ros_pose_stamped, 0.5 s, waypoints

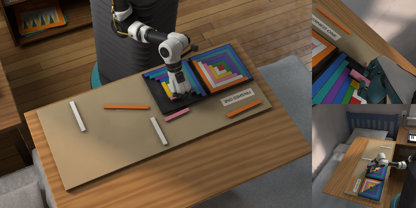R 472 -284 34, 0 1 -100, 91 -42 0, 5, tips 18 32 107, 18 59 108, 6 45 63, -10 42 56, -22 42 51. Base. Camera 936 -1134 1563, -29 42 -86, 78 63 4
pose: {position: {x: 0.4716, y: -0.2838, z: 0.0339}, orientation: {x: -0.842, y: -0.539, z: -0.003, w: 0.005}}
gripper: {position: 0.0047}
thumb: {thumb_x: 0.0182, thumb_y: 0.0321, thumb_z: 0.1071}
index: {index_x: 0.0182, index_y: 0.0589, index_z: 0.1083}
middle: {middle_x: 0.0064, middle_y: 0.0446, middle_z: 0.0629}
ring: {ring_x: -0.0104, ring_y: 0.0422, ring_z: 0.0564}
little: {little_x: -0.0219, little_y: 0.0415, little_z: 0.0511}
base: {forward: 0.0000, left: 0.0000, turn_left: 0.000}

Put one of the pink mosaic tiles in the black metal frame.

pose: {position: {x: 0.4697, y: -0.2807, z: 0.0268}, orientation: {x: -0.843, y: -0.539, z: -0.004, w: 0.005}}
gripper: {position: 0.0000}
thumb: {thumb_x: 0.0182, thumb_y: 0.0355, thumb_z: 0.1051}
index: {index_x: 0.0187, index_y: 0.0554, index_z: 0.1063}
middle: {middle_x: 0.0064, middle_y: 0.0446, middle_z: 0.0628}
ring: {ring_x: -0.0107, ring_y: 0.0424, ring_z: 0.0562}
little: {little_x: -0.0214, little_y: 0.0415, little_z: 0.0509}
base: {forward: -0.0002, left: -0.0002, turn_left: 0.000}
